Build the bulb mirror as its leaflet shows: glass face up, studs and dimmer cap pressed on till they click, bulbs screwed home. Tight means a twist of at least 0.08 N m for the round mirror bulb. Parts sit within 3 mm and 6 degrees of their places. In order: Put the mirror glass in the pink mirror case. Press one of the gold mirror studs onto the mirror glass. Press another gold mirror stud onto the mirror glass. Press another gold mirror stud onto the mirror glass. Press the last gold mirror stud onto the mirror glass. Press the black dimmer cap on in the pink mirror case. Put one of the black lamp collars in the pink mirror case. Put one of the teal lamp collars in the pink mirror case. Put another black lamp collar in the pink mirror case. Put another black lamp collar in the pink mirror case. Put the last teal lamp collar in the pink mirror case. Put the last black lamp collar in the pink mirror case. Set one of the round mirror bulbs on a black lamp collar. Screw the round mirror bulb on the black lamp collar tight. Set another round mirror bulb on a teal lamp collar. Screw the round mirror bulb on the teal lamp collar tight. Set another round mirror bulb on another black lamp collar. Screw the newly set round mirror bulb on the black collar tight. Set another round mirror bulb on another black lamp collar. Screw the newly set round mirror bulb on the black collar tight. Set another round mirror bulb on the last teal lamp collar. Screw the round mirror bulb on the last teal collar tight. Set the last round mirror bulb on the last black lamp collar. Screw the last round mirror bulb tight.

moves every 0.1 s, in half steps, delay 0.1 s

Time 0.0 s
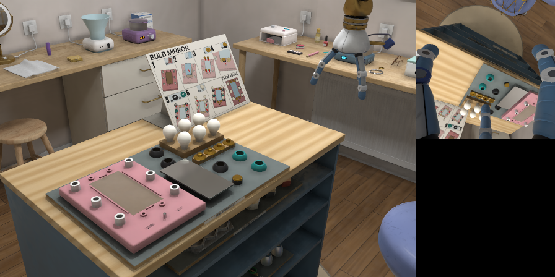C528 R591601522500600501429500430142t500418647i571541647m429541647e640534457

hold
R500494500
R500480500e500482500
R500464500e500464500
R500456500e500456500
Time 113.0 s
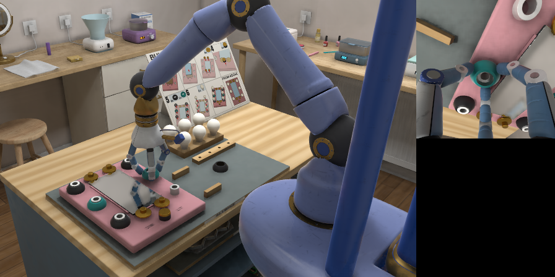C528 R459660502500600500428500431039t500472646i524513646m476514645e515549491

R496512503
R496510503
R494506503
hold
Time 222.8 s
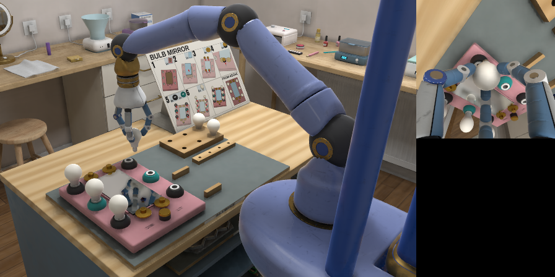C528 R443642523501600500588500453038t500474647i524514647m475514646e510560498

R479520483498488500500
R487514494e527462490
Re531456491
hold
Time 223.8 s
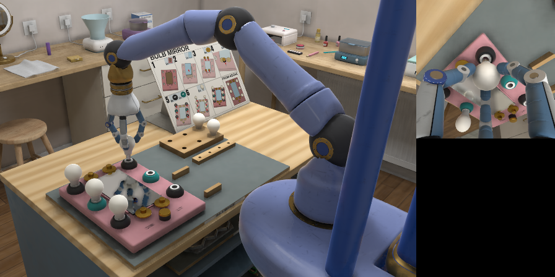C528 R441645520500600500591499458038t500474647i524514647m475514646e509562498

hold
hold
R492504503
R492508503
R493512505
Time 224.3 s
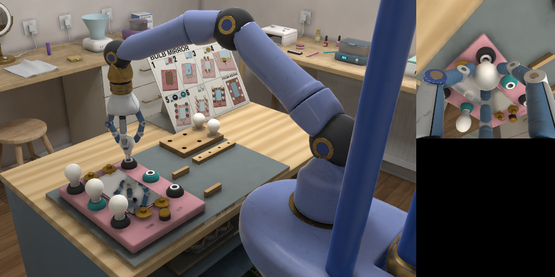C528 R441645520500600500591499458038t500474647i524514647m475514646e509562498

R493512505
R495510505
R494510503
R492510503
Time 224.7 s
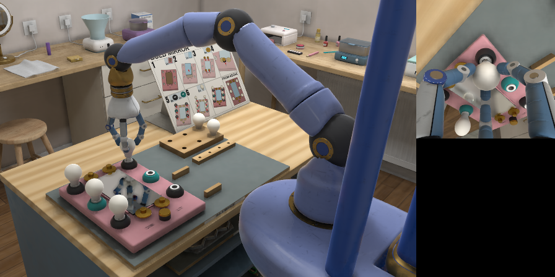C528 R441647520501600500591499458038t500474647i524514647m475514646e509563498

R492510503
R492508503
R494502503t500507497m507496497
Rt500508497i491496497m508496497
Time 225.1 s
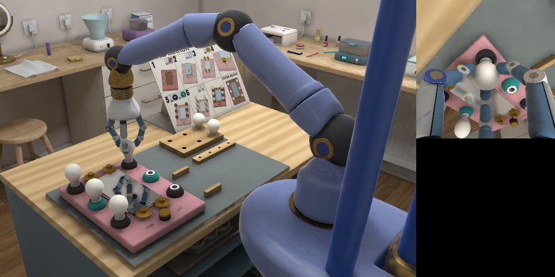C528 R441648520500600500591500458038t500474647i524513646m476513646e509563499

hold
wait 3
R492502503502546500500t500509497i490496496m508495497
R494504503502594500500i490495496m509495497
R494504503500612500500
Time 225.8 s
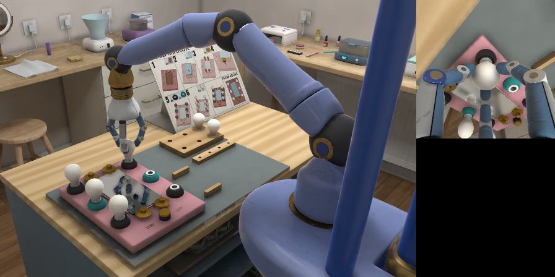C528 R441648520500600500584500446037t500474646i523513646m476513645e508563498

R495504505500614500500
R495504505502614498500
R494502503502614498500
R494504503500614500500
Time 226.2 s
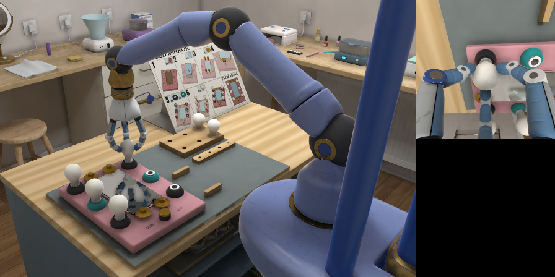C528 R441648520501600500503500400037t500474646i523513646m476513645e505560492

R496504503500612500500
R496504503502612498500
R494504503502612498500
R494504503500614500500
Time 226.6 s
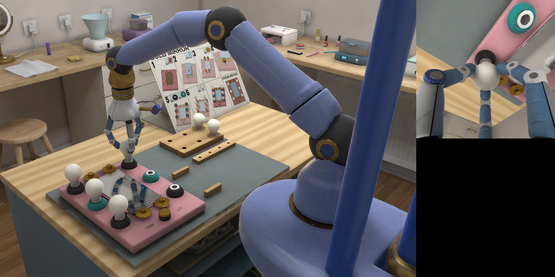C528 R442648520500600500426501433037t500475646i523513646m476514645e503559487

R494504503500614500500
R494504503500612498500
R494504503502612498500
R494504503502612498500m509493496
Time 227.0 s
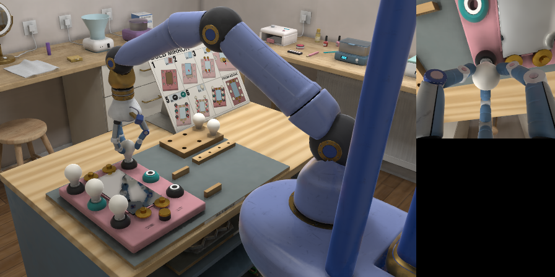C528 R442648519500600500401500512037t500475646i523513646m476514645e500559483

R494502503500614500500e508458448
R493502505500614500500
R493504505502612500500
R493504505502612498500
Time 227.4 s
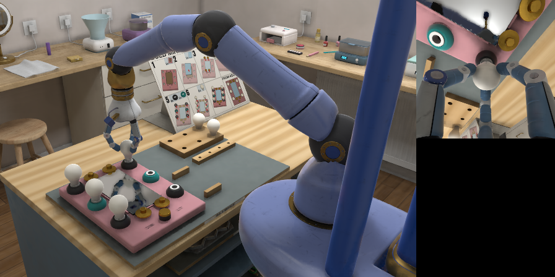C528 R441648519500600500445500584037t500475646i523513646m476514645e496560477

R493502505502612498500
R493502505502614500500
R493502505502614500500
R495502507502612500500i489496496
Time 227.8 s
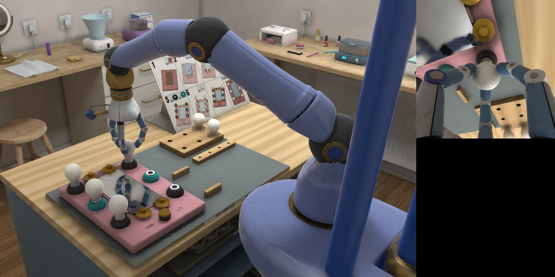C528 R441649519500600500528500596037t500475646i524513646m476514645e493563473

R493502507502612500500
R493502505502612500500
R495502507502614500500
R495502507502614500500
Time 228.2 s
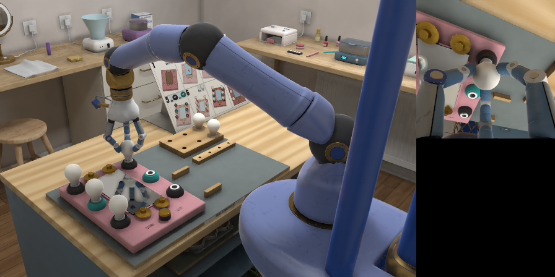C528 R441649520500600500591500541037t500475646i523513646m476513645e491565469

R495502507502612500500e503472445
R495502505502612500500
R493502505502606500500
R493502505500566500500
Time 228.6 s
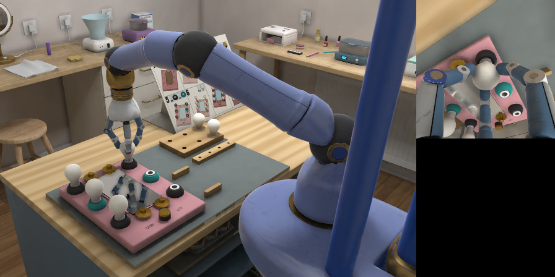C528 R441649520500600500595500468037t500475646i523513646m475513645e488568466

hold
Rt500508498i493496498m508496498
Rt500506498i494497498m506497498
hold
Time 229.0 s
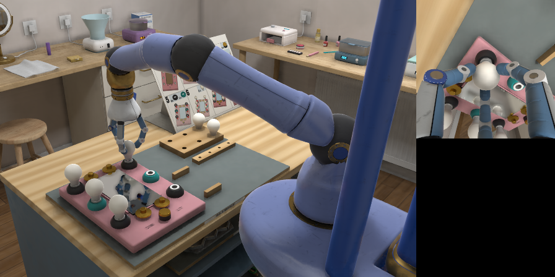C528 R441649520500600500581500442037t500475647i523514646m475513646e488569465

hold
R493502505502504500500t500503499i497498499m503498499
R493502505502506500500t500501500i500499500m501500500
R493502505500504500500t500499500i501500500m499500500
R493502505500500498500t500498500i501501500m498501500
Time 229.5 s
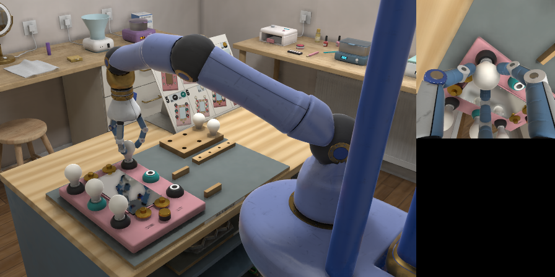C528 R441649520500600500580500440039t500474647i524514647m475514646e488569465

R494502503500488498500t500498500i502502500m498501500
R496502503500470500500t500497500i502502500m497501500
R497502505500436500500t500491500i506503500m495503501
R495502505500404500500t500491500i505502500m496503501
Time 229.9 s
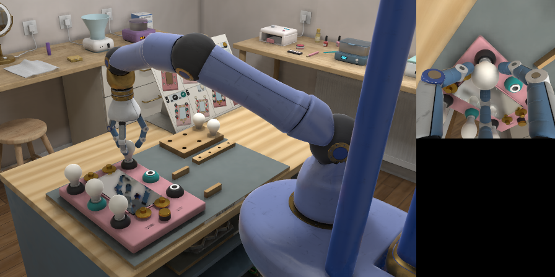C528 R441649520500600500593500463047t500469647i527516647m471515646e488568466

R492502503500390500500t500494500m498502501
R493502505500390500500t500499500
R493502505500390498500
R493502505500388500500t500502500e530446485
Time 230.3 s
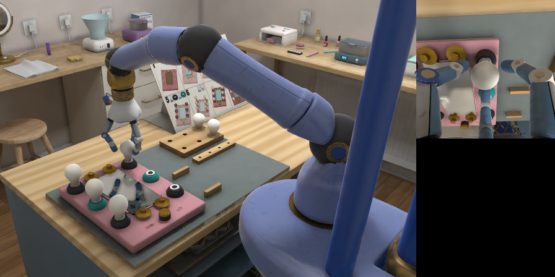C528 R441649520501600500590499544055t500464647i530517647m469518647e491565470

R493502505498388500500
R495502505498390498500
R493502505498390500500
R492500503498388500500
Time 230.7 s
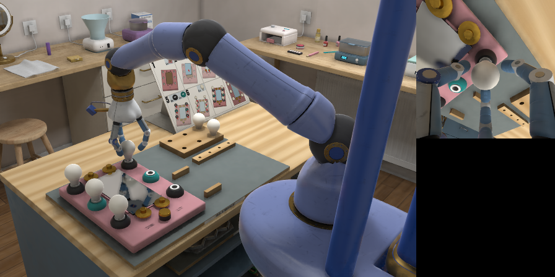C528 R441649520500600500526500597054t500465647i530517647m469518647e494563474

R495500505500388500500
R495502505500390500500
R493502505498390498500
R492502503498388498500
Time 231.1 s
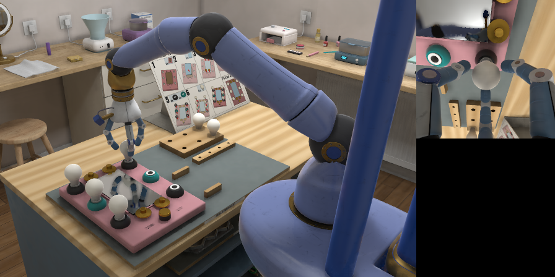C528 R441649520500600500444500583054t500465647i530517647m469518647e497561479

R495504505498388500500
R495502505498390500500
R494502503498390500500
R492502503500390500500
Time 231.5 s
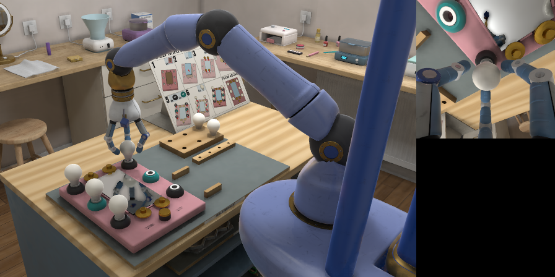C528 R441649520500600500401500513054t500465647i530517647m469518647e500560484

R492502503500390500500e533452493
R493502505498388498500
R495502505498388498500
R495502505498390500500
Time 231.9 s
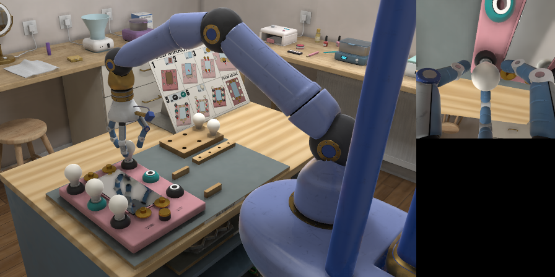C528 R441649520501600500418501442054t500465647i530517647m469518647e502560487

R492502503498390500500
R492502503498388500500
R492502503498388500500
R494502503500390500500
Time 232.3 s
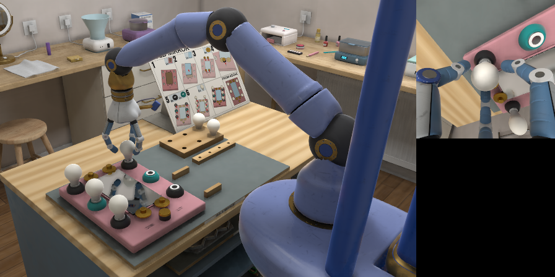C528 R441649520501600500490500401054t500465647i530517647m469518647e505561492

R492502503500390500500
R492500503498388500500
R493500505498388500500
R495502505498398500500
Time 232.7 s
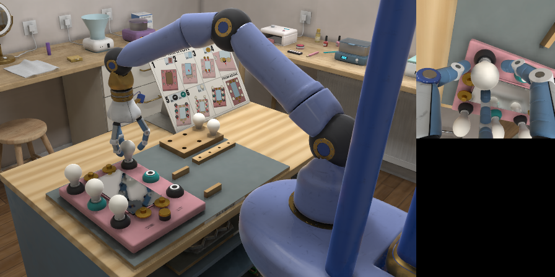C528 R441649520501600501575500434054t500465647i530517647m469518647e508563498

R492502503498436500500
hold
hold
hold
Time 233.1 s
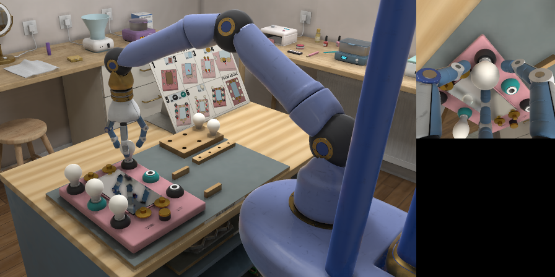C528 R441649520501600500591499458054t500465647i530517647m469518647e509563499

R493502505500504500500t500506500i496498500m505497500
R493502505500506500500
Rt500506500i496498500m505497500
Rt500506500i496498500m505497500
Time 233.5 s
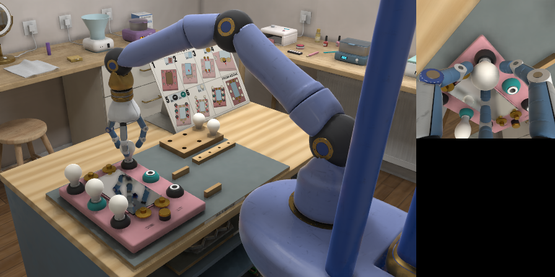C528 R441649520501600500590500456045t500470647i527516647m474515647e509563499

Rt500501500i496497500m505497500
R494502503500508500500t500500499i496497500m502499500
R495502505500548500500t500503499i499500500
R493502505500590500500t500510497i494497498m507496497
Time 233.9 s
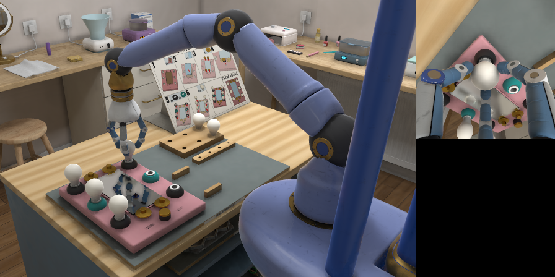C528 R441649520501600500582500442042t500470647i525513647m475514647e508563498

R493502505500610500500t500515496i488494495m514492494
R495502505500612500500t500517494i483491492m519489491e513442455
R494502503500612500500t500515494
R494502503502612500500
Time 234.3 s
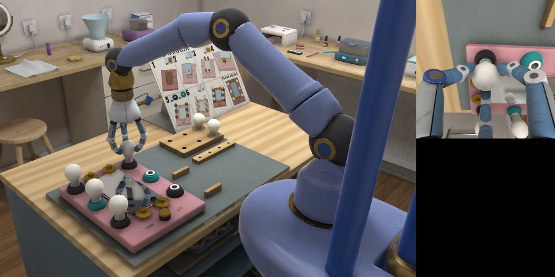C528 R441649520500600500511500401038t500473647i523514646m476514647e506561493

R494502503502612500500
R494502503500612498500
R495502505500612498500
R495502505500612500500
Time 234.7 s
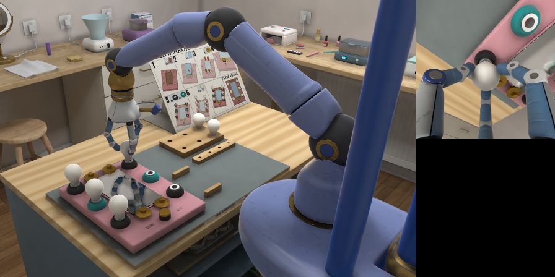C528 R441649520500600500432500427038t500474647i523514646m476514647e503560488

R494502503502612500500
R494502503502612498500
R495502505500612500500
R495502505500612500500
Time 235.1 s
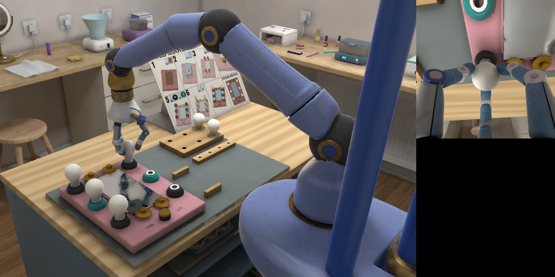C528 R441650520500600500400500504038t500474647i523514646m477514647e500560484

R495502505502612498500
R495502505502612498500i484490493m517488492
R495502505502612500500
R495502505502614500500
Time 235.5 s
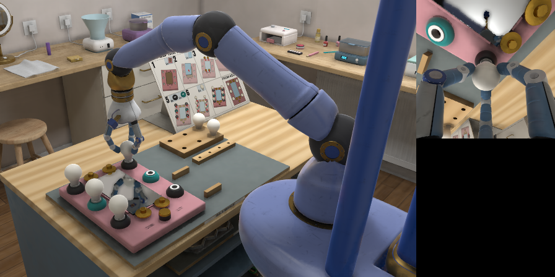C528 R441650520500600500437500578038t500474647i524514646m477514647e497561479

R495502505500614500500
R495502507500612500500e506464448
R495502507502612498500
R495502505502612498500
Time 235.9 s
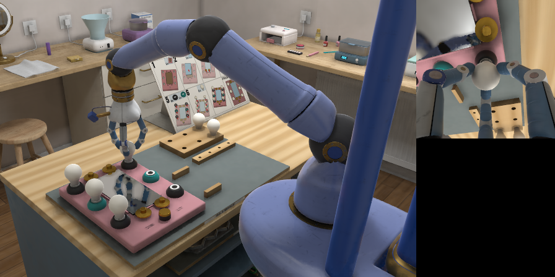C528 R441650520500600500508500600038t500473647i524513646m477514647e495562475

R495502505502612500500
R495502507502612500500
R495500507502612500500
R495500507502612500500
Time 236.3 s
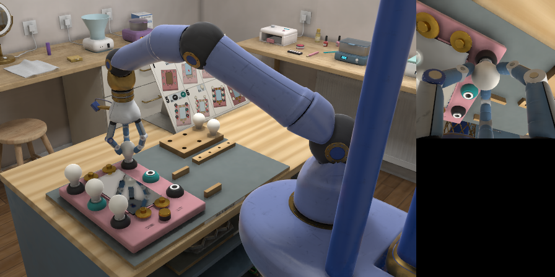C528 R441650520500600500586500550038t500473647i523513646m477513647e491565470

R495500507502612500500
R493500505502612498500i484493493m516489492
R493500507502612498500
R495500507502604500500
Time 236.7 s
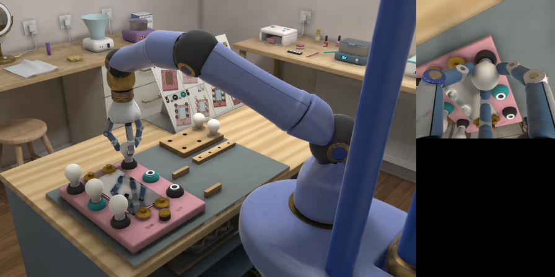C528 R441650520501600500595499468038t500473647i523514646m476513647e488568466

R495500505502566500500
hold
R495500507500502500500i486491493m518490492
hold
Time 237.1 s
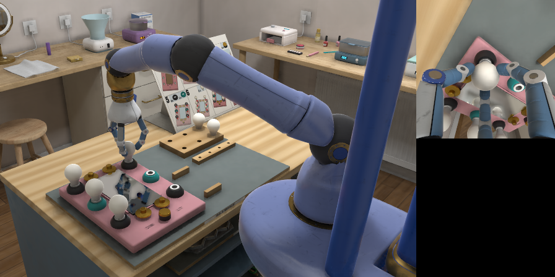C528 R441650520500600500581500442038t500473647i522514646m476513647e488569465

Rt500511496i489493495m514492494
R493500505502504500500t500504499i496498499m505497499
R493500505502506500500t500499500i501500500m499500500
Ri501501500m499500500
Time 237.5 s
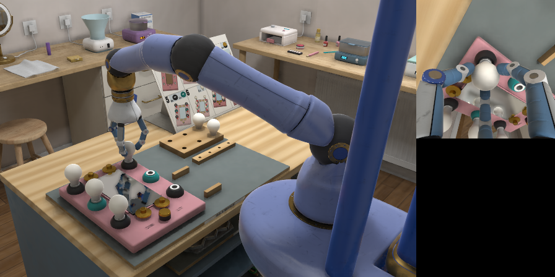C528 R441650520500600500580500440039t500472647i523514646m475513647e488569465

Rt500498500i501501500m499500500
R493502505500488498500t500498500i502501500m498501500
R493502505500468498500t500494500i505502500m495503500
R493502505500434500500i505502500m495504499e521450470
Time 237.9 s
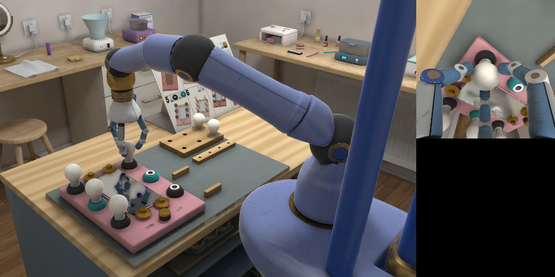C528 R441650520501600500586500449046t500469647i525516646m472515647e488569465

R492500503500404500500i505502500m497503499
R494500503500392500500
R493502505498390500500
R493502505498390500500m501500500
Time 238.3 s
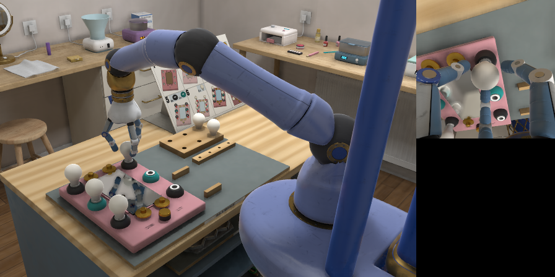C528 R441650520500600500597500524054t500465647i530518647m469517646e490566468

R493502505500388500500
R495500505500388500500
R495500505500390500500
R493502505500390498500
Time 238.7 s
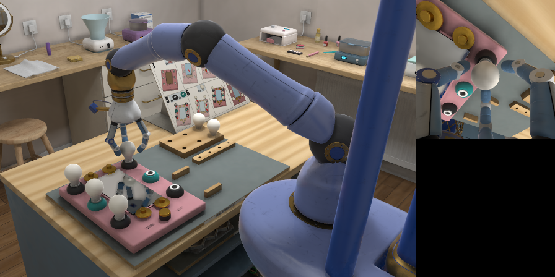C528 R441650520500600500546500589054t500465647i530518647m470517646e493563473

R492502503498388498500
R492502503498388500500
R495502505498390500500e535446488
R495502505500390500500
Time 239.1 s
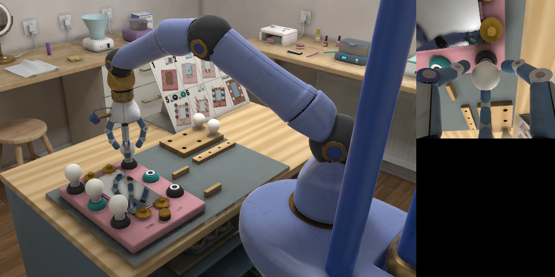C528 R441650520500600500473500596054t500465647i530518647m470517646e495562476

R493502505500388500500
R493500505498388498500
R492500503498390498500
R494504503498390500500
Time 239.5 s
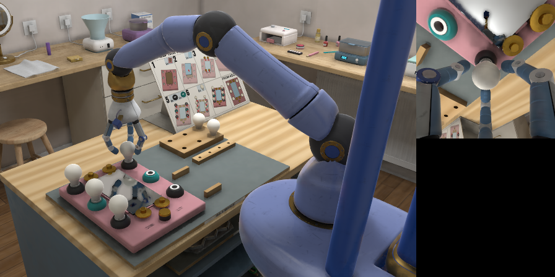C528 R441650520500600500406500533054t500465647i530518647m470517646e499560482

R495502505498390500500
R493502505500390500500
R492502503500388500500
R494502503498388500500
